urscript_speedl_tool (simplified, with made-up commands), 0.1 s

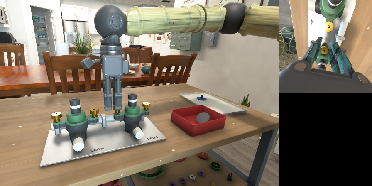R -80 184 464, 0 100 0, -25 0 97, 31. Camera 1105, 1 31 95, 100 -4 0

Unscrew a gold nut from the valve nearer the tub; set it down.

speedl(in_tool([-0.003, 0.028, -0.002, 0.00, 0.00, 1.96]), a=5)
rq_move(185)
